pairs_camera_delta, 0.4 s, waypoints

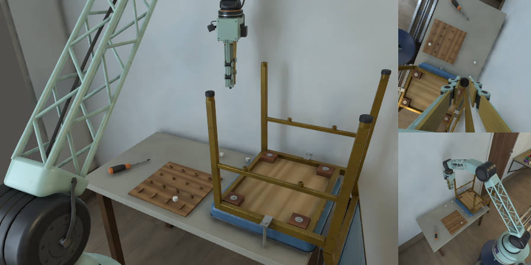R 125 -210 1286, 4 89 46, 29 -45 84, 25. Base. Camera 803, -6 -89 -44

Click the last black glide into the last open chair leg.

position x=+71 y=-78 z=-35 rotation rx=-0.5 ry=+0.9 rz=+0.0 grip=-25 | base forward=+0 left=+0 turn_left=+0.0
